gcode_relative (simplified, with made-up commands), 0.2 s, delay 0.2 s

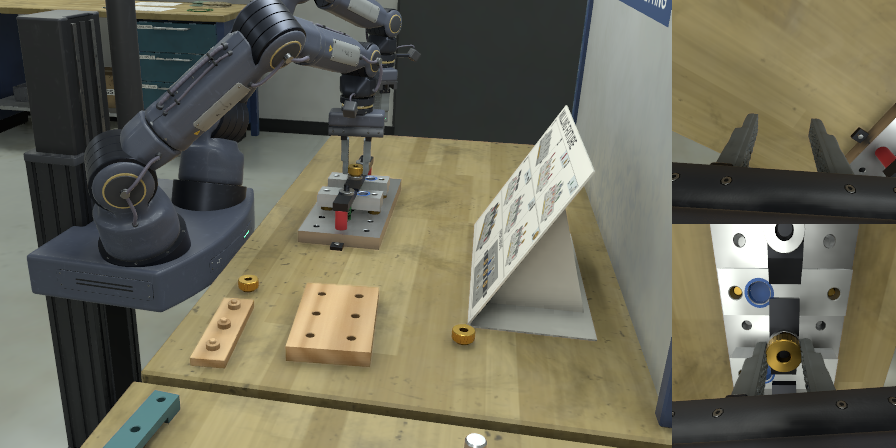R 382 171 101, 0 0 -100, -99 -15 0, 30. L 362 518 132, 0 0 -100, 50 -87 0, 49. Base. Camera 695 -1231 559, -23 90 -38, 97 25 1

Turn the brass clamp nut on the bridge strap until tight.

T1 G91 G1 X0.0 Y0.0 Z0.0 A0.0 B0.0 C0.0 S43.3
